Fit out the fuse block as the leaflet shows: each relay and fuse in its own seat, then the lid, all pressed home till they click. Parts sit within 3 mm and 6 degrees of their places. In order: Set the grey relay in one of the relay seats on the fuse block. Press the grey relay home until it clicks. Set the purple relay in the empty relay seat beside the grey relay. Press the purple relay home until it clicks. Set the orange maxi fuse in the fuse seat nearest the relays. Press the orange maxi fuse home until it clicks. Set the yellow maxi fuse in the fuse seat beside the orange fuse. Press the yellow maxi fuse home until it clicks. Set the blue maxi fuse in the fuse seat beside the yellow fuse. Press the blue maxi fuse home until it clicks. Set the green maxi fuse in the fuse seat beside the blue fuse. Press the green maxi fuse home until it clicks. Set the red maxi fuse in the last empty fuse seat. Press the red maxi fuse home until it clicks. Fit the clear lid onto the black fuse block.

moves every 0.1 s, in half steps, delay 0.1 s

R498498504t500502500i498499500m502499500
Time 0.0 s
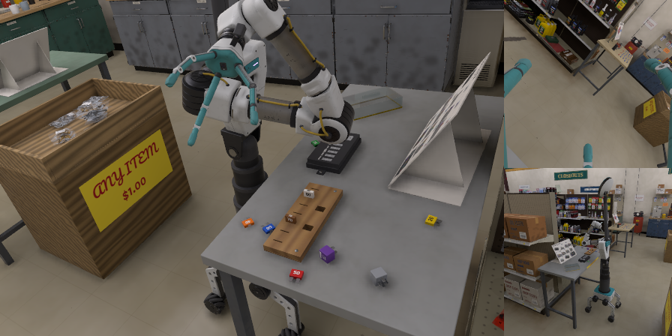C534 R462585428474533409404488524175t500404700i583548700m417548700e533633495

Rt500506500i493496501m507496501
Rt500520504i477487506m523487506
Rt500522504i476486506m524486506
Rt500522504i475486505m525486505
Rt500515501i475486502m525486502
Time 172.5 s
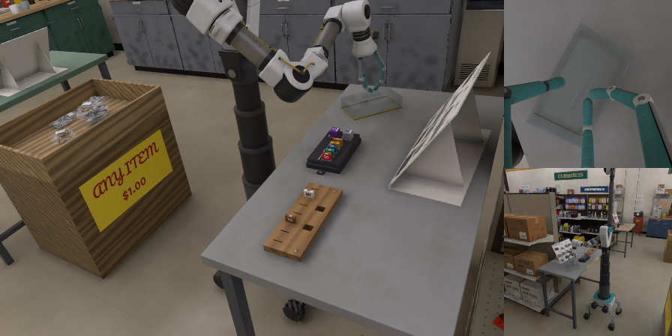C534 R588668606520598505525500403028t500455699i507504700m492504700e511622541

R497530506
R499520510
hold
hold
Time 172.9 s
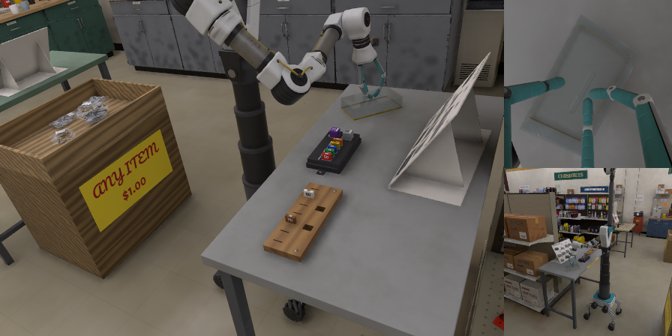C534 R588673606520598505524500403028t500455699i507504700m492504700e509624542

hold
R498502504t500513500i498499500
Rt500515501m502499500
Rt500515501m503498500
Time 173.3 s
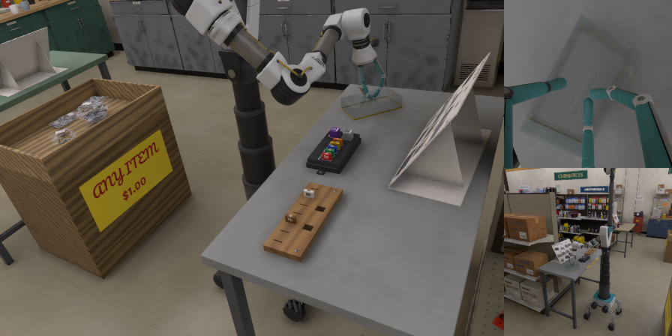C534 R588674607520598505524500403023t500462700i506504700m493504700e509624542

Rt500515501m504496500
Rt500516499m504496500
Rt500517499m503496500
Rt500518497m501499499
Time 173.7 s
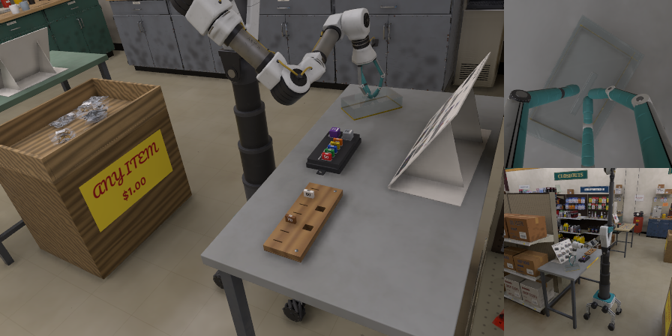C534 R588674607520598505524500403010t500479701i506503700m495503700e509624542

Rt500518497m500499499
Rt500520495m498499498
Rt500518493i498496498m497496497
R500502500t500514493i498491498m497491497
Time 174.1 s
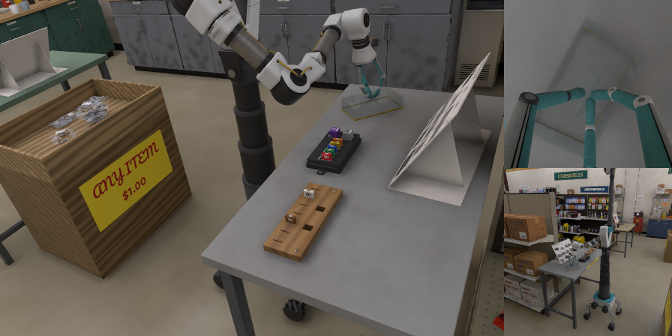C534 R588674607520598505524500403007t500490701i506508700m495508700e509624542

Rt500508494i497486496m497486497
Rt500505495i497481496m498481499
hold
hold
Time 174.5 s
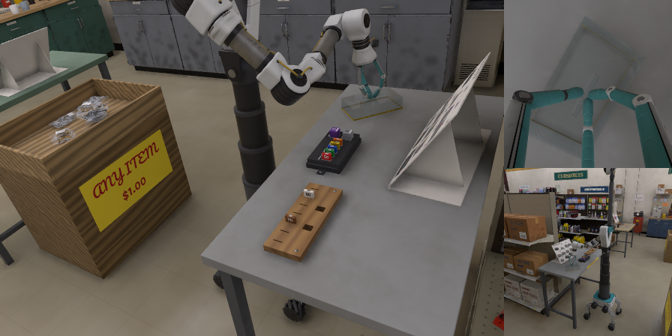C534 R588674607520598505524500403006t500484699i506502699m494502698e509624542

hold
Rt500509501i500506501m501506502
R501500506t500510502i500509502m501510503
R501500506t500508503i500511502m501513503
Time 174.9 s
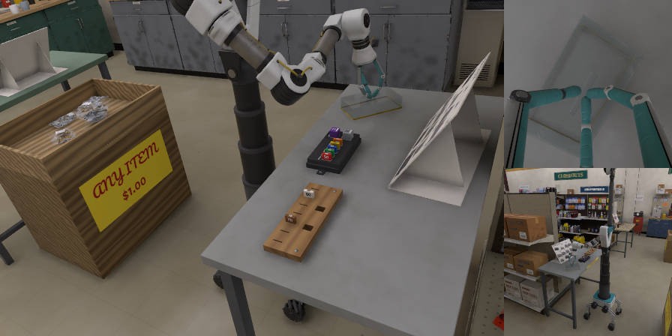C534 R588674607520598505524500403007t500482699i506501699m494500699e509624542

Rt500510500i499506501
Rt500508498i499497499m499502500
Rt500505495i499493498m498495499
hold
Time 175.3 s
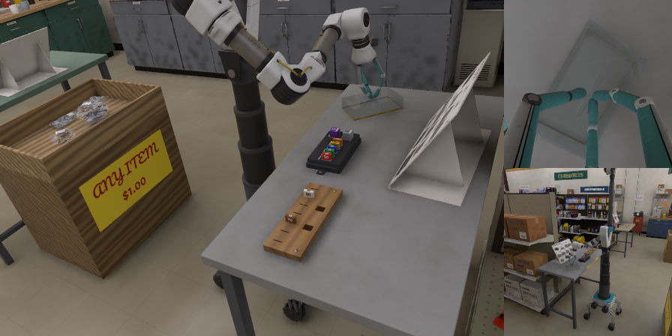C534 R588673608520598505524500403010t500491702i507510701m496511701e509624542

Rt500494497i498488497m498486498
Rt500488500i497486497m497483498
Rt500485501i496483496m496481498
Rt500490503i495488497m496486499
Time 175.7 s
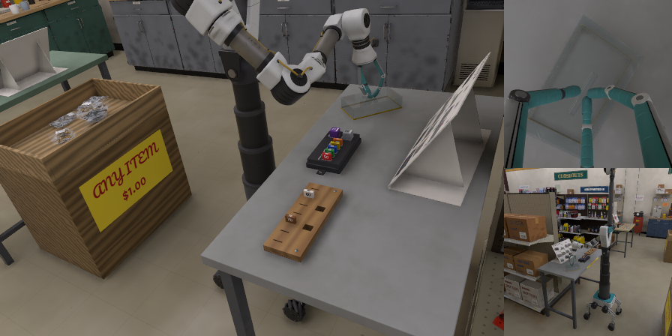C534 R588674607520598505524500403010t500479699i506499699m494498698e509624542

Rt500499504i495496499m498495501
Rt500508503i497507501m501507502
Ri499517502m504518502
Ri503508501m504511499
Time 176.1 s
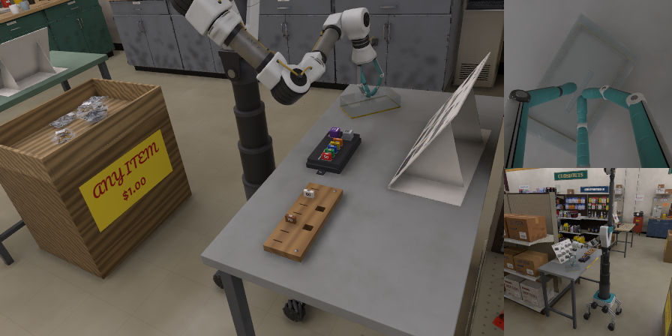C534 R588673608520598506524501403012t500475703i503497698m492496700e509624542

Rm502504499
R502506496m501497499
hold
hold
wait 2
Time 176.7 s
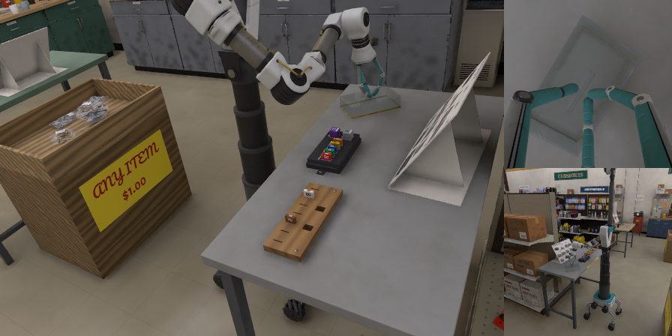C534 R588673608520598506524501403012t500477704i506503699m494504700e509624542

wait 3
R502506502496504504500
R501504506495506509500
R501502510493506513500
R501502512493506513500
R499502514495506513500
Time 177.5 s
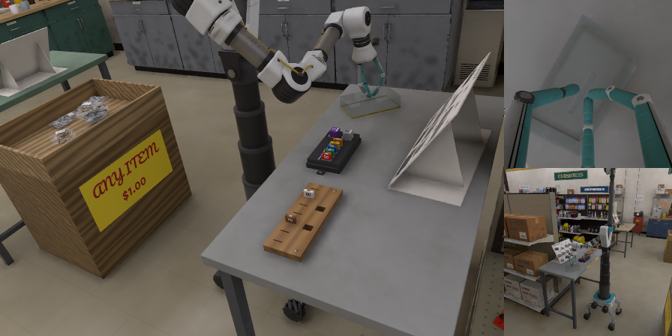C534 R588673609517598505523501403010t500479703i506503699m494504700e511623544

R499502512495506511500
hold
Ri499499500
Ri498498500m501498499
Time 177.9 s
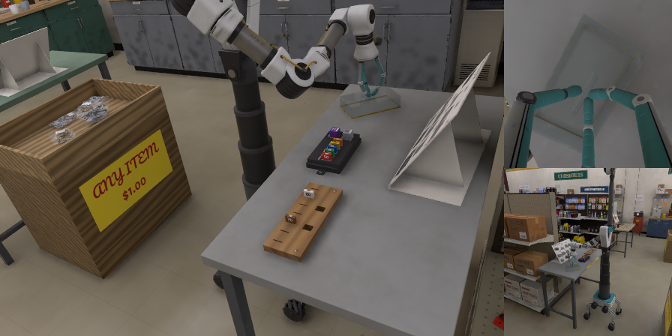C534 R587673610511599502520500402008t500483702i506504699m494504700e514622548

Ri498497500m501496498
Ri497496500
Ri497495499m502495498
Rt500487500m502495499
Rt500489498i498496497
